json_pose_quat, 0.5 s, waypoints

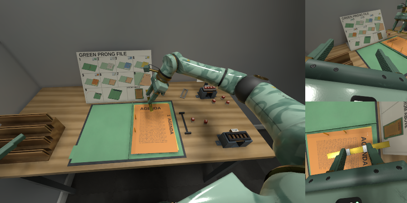R 561 -179 122, 10 49 -87, 98 -20 -1, 53. L 488 320 233, 75 -65 -7, -63 -69 -35, 110. Base. Head -22 46. Camera 144 -31 546, 65 -26 -72, -37 -93 0
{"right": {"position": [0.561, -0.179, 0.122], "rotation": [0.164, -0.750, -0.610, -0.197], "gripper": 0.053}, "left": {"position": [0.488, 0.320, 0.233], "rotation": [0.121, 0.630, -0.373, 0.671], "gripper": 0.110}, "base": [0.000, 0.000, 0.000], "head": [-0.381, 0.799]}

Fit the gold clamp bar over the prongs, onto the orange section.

{"right": {"gripper": 0.043}, "left": {"position": [0.487, 0.321, 0.233]}, "base": [-0.039, 0.092, -0.070]}
